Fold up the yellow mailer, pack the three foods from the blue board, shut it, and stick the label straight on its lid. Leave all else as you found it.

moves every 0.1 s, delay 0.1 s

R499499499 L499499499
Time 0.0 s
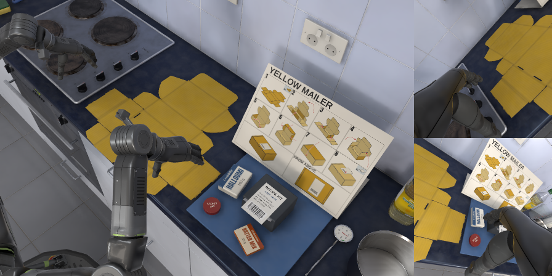C552 R481717403500600500586500551096t515488623i521606624m504606625r487607622l472604602e455708322 L396723500500600500414500449096t515512623i521394624m504394625r487393622l472396602e312719503

R499496498 L499496498
R498490498e498493500 L498490498e504498500
R498482498501500499500e496486500 L498482498501500499500e506494500
R498475498e494479500 L498476498e507489499
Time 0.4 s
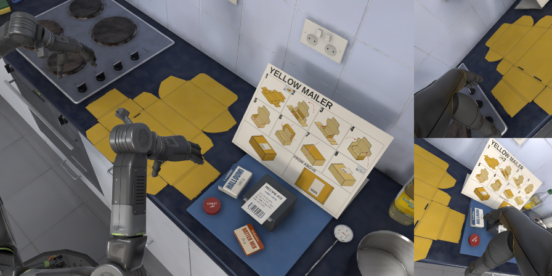C552 R481715403499600500586500551096t515488623i521606624m504606625r487607622l472604602e455707322 L396721500500600500414500449096t515512623i521394624m504394625r487393622l472396602e313719503

R498471498e493476501 L498472498e509484498
R499472498e493475502 L499471498e509482498
R500477499e494477501 L500476499e506483497
R500478499e494477500 L501477499e504481497
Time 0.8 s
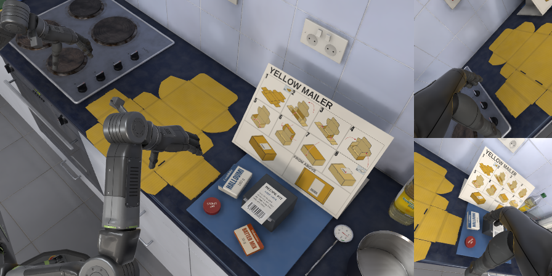C552 R480705403500600501586499551096t515488623i521606624m504606625r487607622l472604602e452698322 L395710499501600500414501449096t515512623i521394624m504394625r487393622l472396602e316714503

R500479499e495478500 L500479499e502482497
R499477498e495477500 L499477498e502480497
R500475499e494474501 L500475498e503479497
R500477499e495476501 L500477499e503480497
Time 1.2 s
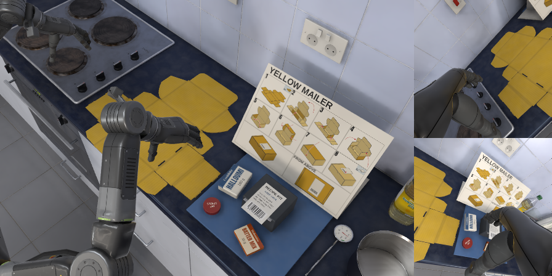C552 R480696403500600501586500551096t515488623i521606624m504606625r487607622l472604602e450689322 L395702499501600500414501449096t515512623i521394624m504394625r487393622l472396602e317707502

R500480499e496478501 L500479499e503482498
R500480499e497479501 L500479499500500500500e502482498
R500476499500500500500e496476501 L501476499e505480497
R500476499e496475501 L500475499e506481498
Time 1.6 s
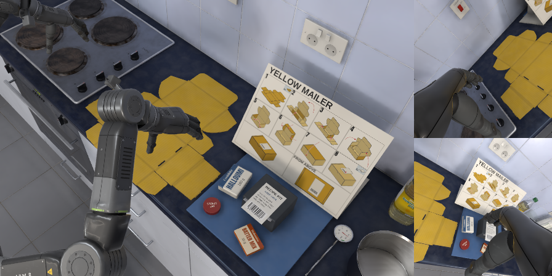C552 R481688403500600501586500551096t515488623i521606624m504606625r487607622l472604602e448680322 L396694500501600500414501449096t515512623i521394624m504394625r487393622l472396602e318699501

R500476499e496475501 L500476499e506482498
R501480499e497478501 L500478499e506484498
R501484499e498481500 L500483499e506487498
R500490499e500486499 L500489499500500501500e505492499
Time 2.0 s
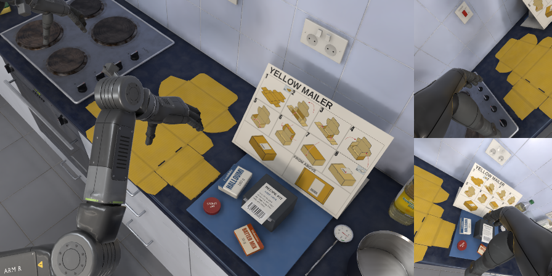C552 R481680403500600500586500551096t515488623i521606624m504606625r487607622l472604602e447671322 L396685500501600500414501448096t515512623i521394624m504394625r487393622l472396602e320692500

R500495499500500500500 Le505497499
L500499499
R499499498
hold
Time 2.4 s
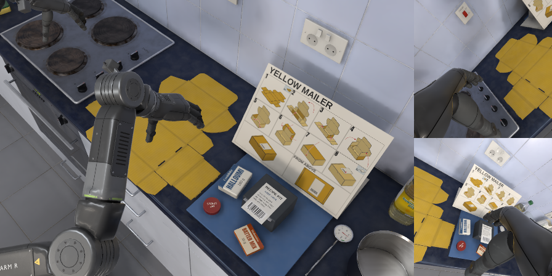C552 R481679403500600500586500551096t515488623i521606624m504606625r487607622l472604602e447667322 L396684500500600500414500448096t515512623i521394624m504394625r487393622l472396602e321691500

hold
hold
B500499509
B500498525
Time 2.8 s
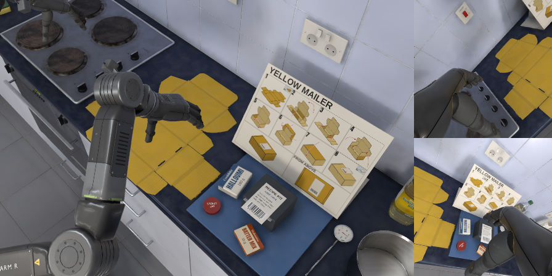C552 R481678403500600500586500551096t515488623i521606624m504606625r487607622l472604602e447667322 L396684500500600500414500448096t515512623i521394624m504394625r487393622l472396602e321691500

B500497543
R499499499 B500497556
B500496563
L499498499 B500496566
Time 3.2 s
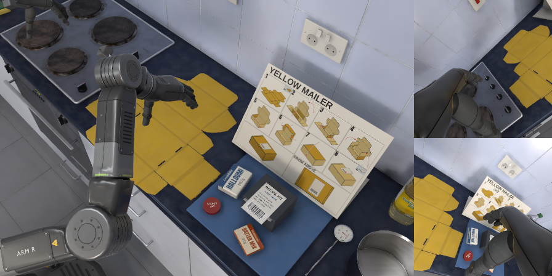C552 R476679420500600500578500562096t515488623i521606624m504606625r487607622l472604602e452667333 L379684505500600500422500438096t515512623i521394624m504394625r487393622l472396602e308691496

B500496559
B500497546
B500498530
hold
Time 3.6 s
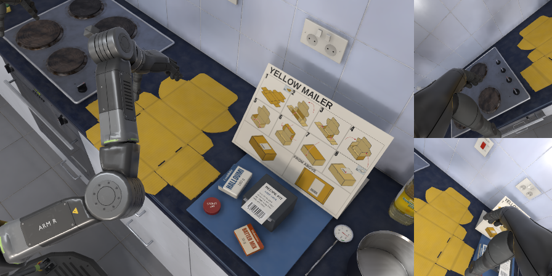C552 R467678440500600500568500574096t515488623i521606624m504606625r487607622l472604602e457667351 L358684509500600500432500426096t515512623i521394624m504394625r487393622l472396602e288691488

hold
hold
hold
hold
hold
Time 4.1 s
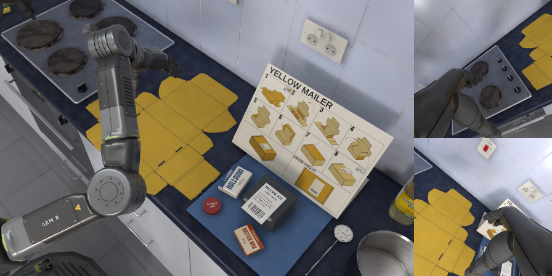C552 R466679441500600500567500574096t515488623i521606624m504606625r487607622l472604602e457667354 L357684509500600500433500426096t515512623i521394624m504394625r487393622l472396602e285691487

R499500500501500501500
R496502503502500503500
R492506507505501507500
R487508510507501511500e502505499
R483511514509502515500e503507497
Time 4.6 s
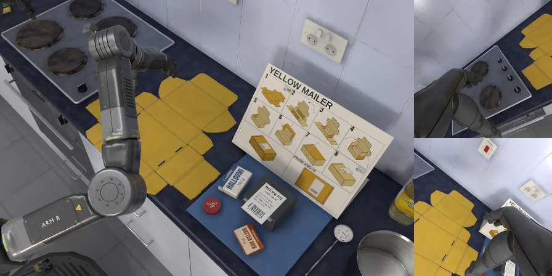C552 R465680443496600503567501574096t515488623i521606624m504606625r487607622l472604602e458668354 L357684509500600500433500426096t515512623i521394624m504394625r487393622l472396602e285691487

R479511516511503519500e503507498
R474512519512505524500e504512499
R470511521513506529500e504513499
R466509522514507535500e505515498
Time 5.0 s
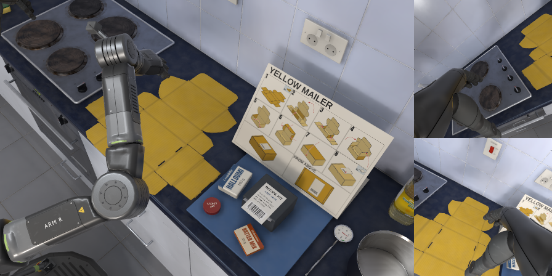C552 R456684450473595517569507572096t515488623i521606624m504606625r487607622l472604602e459672353 L357684509500600500433500426096t515512623i521394624m504394625r487393622l472396602e285691487

R463506522514509540500e506519496
R462499520513511546500e506521495
R463491519511513553500e505520497
R467483517509514560500e505523495
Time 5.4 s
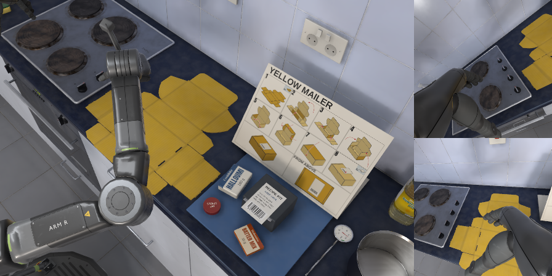C552 R441686460434566537568530567096t515488623i521606624m504606625r487607622l472604602e461678352 L357684509500600500433500426096t515512623i521394624m504394625r487393622l472396602e285690487

R472474514507515566500e505525494
R483465510505515571500e505526493
R497459506503514575500e504527493
R512456502501512578500e503527493
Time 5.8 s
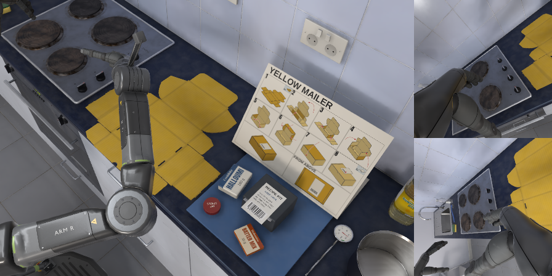C552 R430677467416505554543566562096t515488623i521606624m504606625r487607622l472604602e463686350 L357684509500600500433500426096t515512623i521394624m504394625r487393622l472396602e285691487

R526457497500510578500e503524490
R538463493498508579500
R548471490497506580500
R555481488497504579500
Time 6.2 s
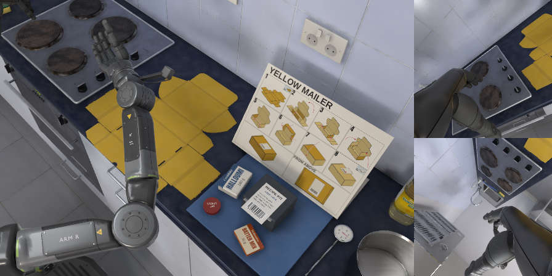C552 R440656468469431566466572560096t515488623i521606624m504606625r487607622l472604602e464696347 L357684509500600500433500426096t515512623i521394624m504394625r487393622l472396602e285691487

R558496487497502578500
R557510486496501577500
R552523486495500574500
R545533485494500572500e498520488
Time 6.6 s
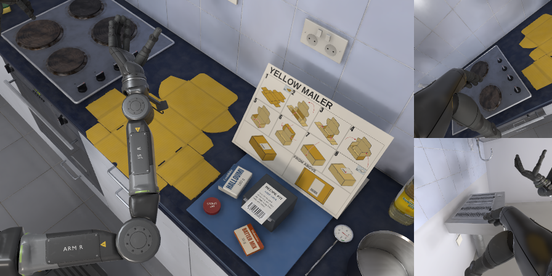C552 R464654464544443569421511560096t515488623i521606624m504606625r487607622l472604602e464705343 L357684509500600500433500426096t515512623i521394624m504394625r487393622l472396602e285691487

R536542485494500569500
R528549484493501566500
R521554483492501562500
R516556481490503557500e497516487
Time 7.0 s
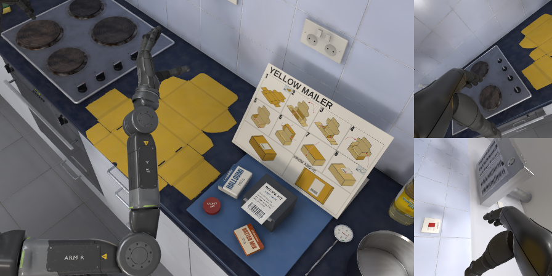C552 R480672459570507571442448563096t515488623i521606624m504606625r487607622l472604602e463712338 L357684509500600500433500426096t515512623i521394624m504394625r487393622l472396602e285691487

R513557479489504551500e497515487
R511559475487506546500e496515487
R511557472485507540500e497512485
R510553470484507533500e497510486
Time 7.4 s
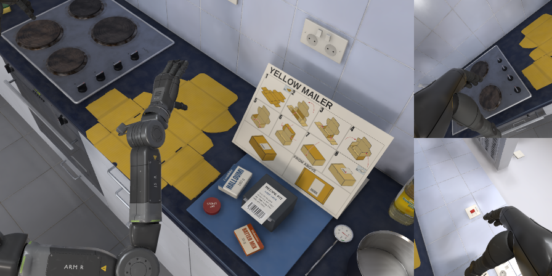C552 R485697451549561563490432573096t515488623i521606624m504606625r487607622l472604602e462718333 L357684509500600500433500426096t515512623i521394624m504394625r487393622l472396602e285691487

R510550469484506528500e497508486
R509543470485505522500e497507487
R507536471487505518500e497505488
R504529476489503514500e498504490
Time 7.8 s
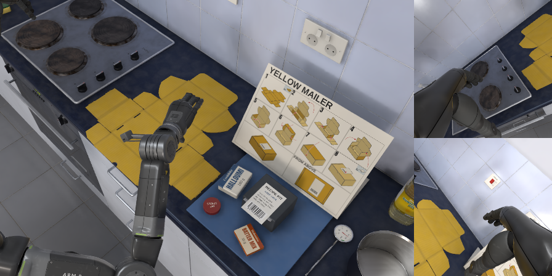C552 R487718439524586544521451584096t515488623i521606624m504606625r487607622l472604602e461721327 L357684509500600500433500426096t515512623i521394624m504394625r487393622l472396602e285691487

R502520482492502510500e499502493
R501513488495501506500e499502496
R500505493497501503500
hold
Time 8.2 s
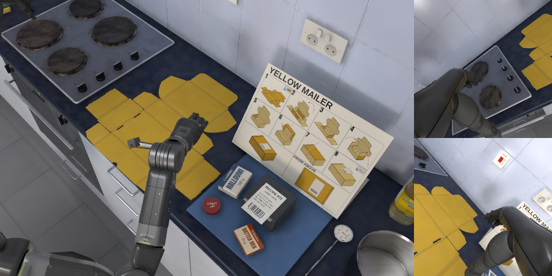C552 R488727431512594533530465589096t515488623i521606624m504606625r487607622l472604602e460723324 L357684509500600500433500426096t515512623i521394624m504394625r487393622l472396602e285691487

hold
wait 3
R499498499
R499497499
hold
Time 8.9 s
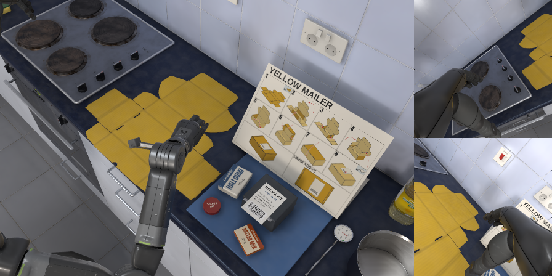C552 R488728430511594532531466589096t515488623i521606624m504606625r487607622l472604602e460723324 L357684509500600500433500426096t515512623i521394624m504394625r487393622l472396602e285691487

hold
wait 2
Li499500500m500507500r500502500
Li497500500m500533494r500520501l501508504
Li495500500m501556473r501552487l503537506
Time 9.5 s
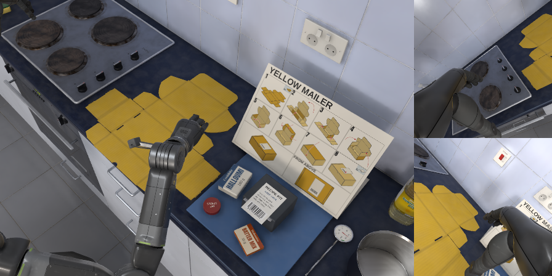C552 R488728430511594532531466589096t515488623i521606624m504606625r487607622l472604602e460722324 L357684509500600500433500426096t515512623i521394624m504395625r487394622l472396602e285691487

Li495500500m502552457r502563458l507561486
Lm502529460r502543447l506555457
Lr502515460l505527453
Lm501502491r501502486
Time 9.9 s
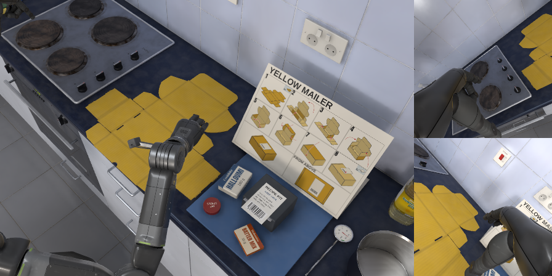C552 R488727430511594532531466589096t515488623i521606624m504606625r487607622l472604602e460722324 L357684509500600500433500426072t515512623i515395624m506455586r489459585l478457590e285691487

Lm500500495r500500498l500499493
Lm500500496r500500498l500500498
Rm500497500 Lr500499496l500500498
Ri498500500m500480498r500487501l500497502 Ll500500498
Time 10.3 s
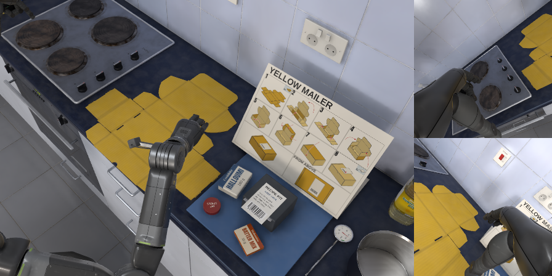C552 R488728430511594532531466589096t515488623i521606624m504606625r487607622l472604602e460722324 L357684509500600500433500426072t515512623i515395624m506456575r490460569l479461562e285691487

Ri496500500m500453483r500460494l502476507
Ri495500500m502444459r502439468l506444494
Rm502460454r503448451l507439465
Ri498500500m502484467r502475452l504461454
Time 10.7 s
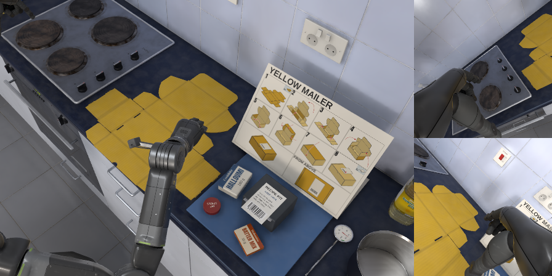C552 R488728430511594532531466589080t515488623i517606624m504560608r487565614l474577609e460722324 L357684509500600500433500426072t515512623i515395624m506457574r490460566l479461560e285691487

Rr501495473l502490464
Rm500499496l500500488
Rl501500498
R500500500t500503501i500497501m500500499l500500497 L503502500t500497501i500507502
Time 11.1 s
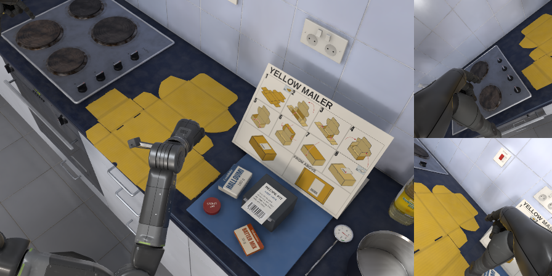C552 R488728430511594532531466589072t515488623i516605624m506544575r490540567l478539562e460722324 L357684509500600500433500426072t515512623i515395624m506457574r490460566l479461560e285691487

R505503504501500499500t500505501i500496501 L518513501502502497500t500495502e499503500
R509507509503501499500t500504501i500496501 L533525503504504495500e500507500
R512510511503501499500t500505501i500496501 L542532504505506493500t500496501e504514501
R513511512503502499500t500505501i500494501m500500499r500500499 L545533505505506493500t500496501i500504501
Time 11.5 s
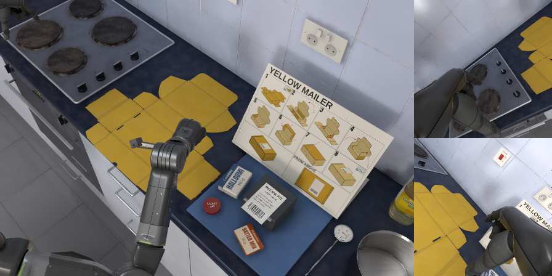C552 R490729432512594533531465588065t515492624i516601625m506544574r490540566l478539560e460723325 L363689510503600502432503427064t515508624i515401626m506457574r490460566l479461560e285692487

R513512512503502499500t500509502i500490502m500500497r500500497l501501498 L545534505505506493500t500492502i500508502m500500498r500500498l500500498e516527502
R513509513504502498500t500501500i500498500m500499500r500500499l501500500 L545533505506506493500t500499500i500501500m500500499r499500500l501500500
R513509513503501498500i500503499m500500501r500500501 L544533506506506492500t500496501i500503501m500500499r500500499l500500499
R513509514503501498500i499505499l500500501 L544533507506505492500t500492501i500507501m500500497r500500497l500499498
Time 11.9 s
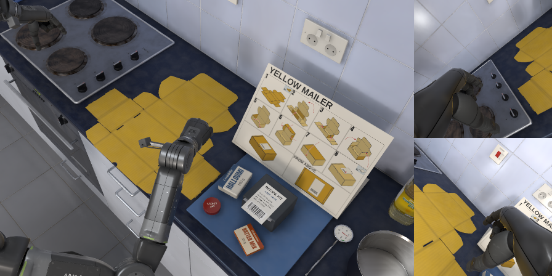C552 R495733437514592537532461586055t515499626i516593627m506544573r490540564l479539558e459726329 L381701512512599508427514434056t515502626i515407627m506457573r490460565l479461559e291700488

R513508514503501498500 L545534507505505492500t500486501i500514501l501500497
R513509515503501499500 L545534507505506493500t500486501i500514501m500500497r500500497l501499497
R514510514503502499500 L545534507505506493500t500491500i500509500m500500497r500500497l501499498
R513510514503502499500 L545533507506506493500t500515498i500483498m500500504r500499503l500500502
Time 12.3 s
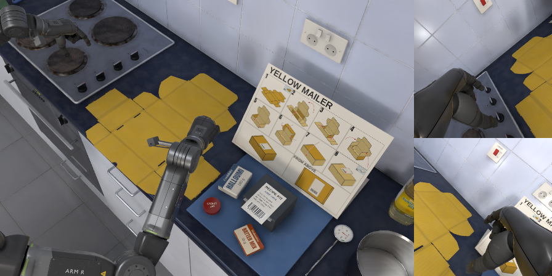C552 R501737443516590540533457584061t515495625i515599625m506544574r490540566l479539559e458728334 L399715515522597513424525440038t515490627i515418628m506456570r490460562l479461556e299709487

R513510514503502498500 L545534507506505493500i500481497l500502503
R512510514504501498500 L544533507506505492500
R512513513504501498500 L544535507506506492500r500500502l500500502
R510515511503501499500 L543534507506506492500t500501499r500501501
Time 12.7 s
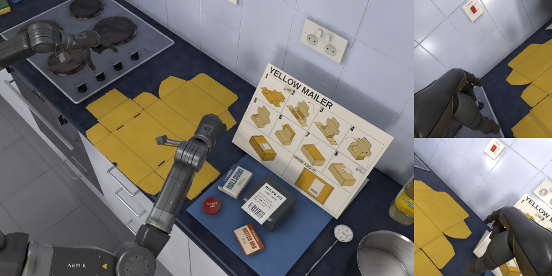C552 R506742449518588543534453582061t515495625i515598626m506544574r490540566l479539559e457729340 L417728519531593518422536448059t515504625i515403626m506457574r490459565l479462558e309717485

R508517508503502499500 L542535507506505493500
R506519506503502498500 L539538507505505493500
R505521504503502498500 L530544507505505493500
R503520503503501499500 L519545507505505493500
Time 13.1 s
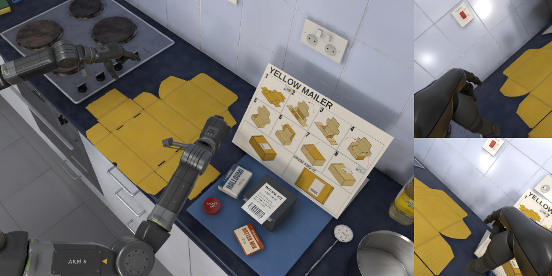C552 R510748453520586547534449579061t515495625i515598626m506544574r490540566l479539559e455732344 L434742521541589521422546457061t515504624i515402625m506456574r490460566l479461559e320724480

R501512501 L507531505504503495500e506510494
hold
hold
hold
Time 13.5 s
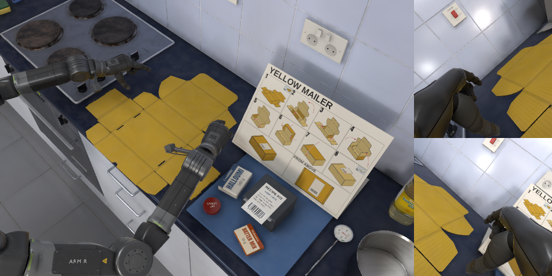C552 R512754454521585549534447577061t515495625i515598626m506544574r490540566l479539559e454734345 L439754524547585523424553463061t515505624i515402625m506456574r490460566l479461559e324728477

hold
hold
hold
L499498499
hold
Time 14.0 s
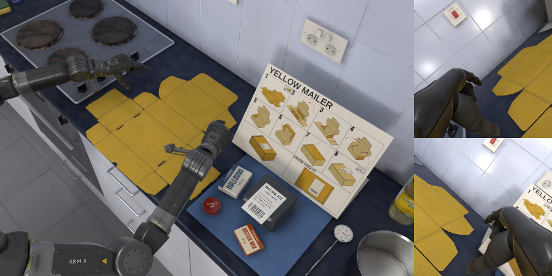C552 R512754454521585549535447577061t515495625i515598626m506544574r490540566l479539559e454734345 L439754524547585523424553463061t515505624i515402625m506456574r490460566l479461559e323728477

hold
hold
R498506498 L498506499
R498513497 L498514497
R497519496 L497520496
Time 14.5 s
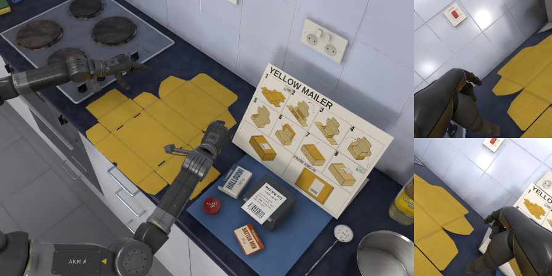C552 R511756453521585548535447577061t515495625i515598626m506544574r490540566l479539559e453735345 L439755523547585523424553463061t515505624i515402625m506456574r490460566l479461559e323729477

R495517495 L496518495
R488512489 L488511489
R481504482 L481504481
R476502476 L475502477
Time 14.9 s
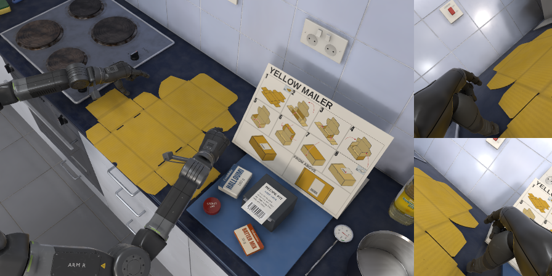C552 R509761451521585549535447577058t515498625i515598626m506544574r490540566l479539559e452738342 L437761521548585523424553463058t515502625i515402625m506456574r490460566l479461559e322733476

R475501475t500495499 L475502475t501505499
R475501475t500494499 L475502476t501506499
R475501476500500500500t500493499 L476502476t501507499
R476502476t501493498 L475502476t501508499
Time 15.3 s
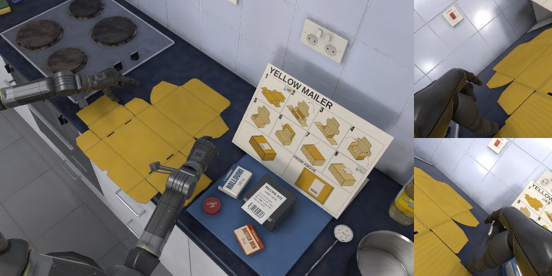C552 R500761442522585549534447577058t514498625i515598626m506544574r490540566l479539559e450742330 L427761512548585524424553463057t515501625i515402625m506456574r490460566l479461559e311740474

R476502476t501493498 L476502476t501508499
R480502480 L479502480t501508499
R485500486t501492498 L486501486t501509498
R492493494t502492499 L494494492
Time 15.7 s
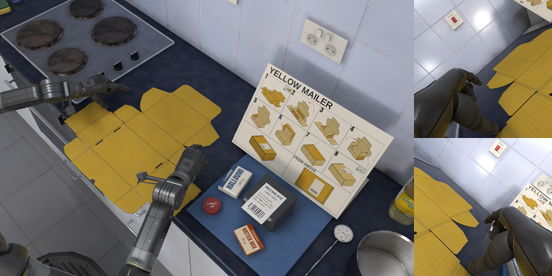C552 R492761434522584549534446577059t514497624i515598626m506544574r490540566l479539559e447745320 L419760504548585524424553463059t515503625i515402625m506456574r490460566l479461559e302744472

R497484500499499500500t502490499i500502500 L498486494500501500500t501503499i500504500
R497478503497494502500t502489497i501507498 L493483479500504499500t500492500i500509498
R493478503493488504500t500497499 L485487460501507497500t500486499i500513492e478501498
R486485503490484505500t499501500 L481494445501509497500t499486494i500513486
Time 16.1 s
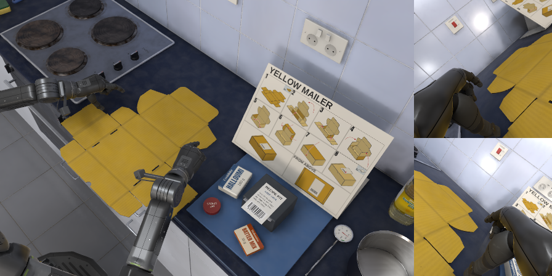C552 R490756434518586547532449580073t517485622i515602625m506544574r490540566l479539559e448743319 L417756498549585522423553465056t515503624i515409624m506456574r490460566l479461559e299743472

R480493504490483506500i500504499 L483497442501509496500t500487487i501512485
R477501506490483506500 L487500441500509497500t500489484i500503492
R477504507490483506500 L489502442500509497500t500496491i500503496
R476505508490482506500 L491504442500510497500t500497496i500499500
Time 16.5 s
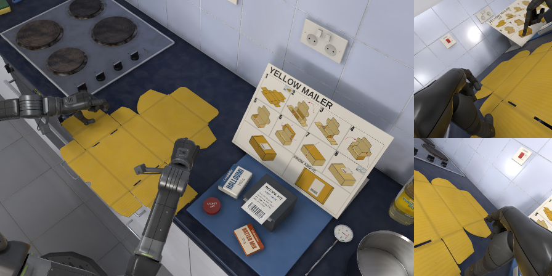C552 R482754435502593537516463591071t515487623i516604624m506544574r490540566l479539559e454734322 L412756476555582517422557475032t516486610i516421609m506456574r490460566l479461559e290747468

R476505507489482506500 L491505442500510497500t500497500i501504499m500500499r500500499
R476505507489483506500 L491506442500510497500t500498498i500501499m500500501r500499500
R477505507490483506500 L491505442501509497500t500497499i500502499m500500499
R476506507490483506500 L491506442501509496500t501499498i500499499m500500501r500500501
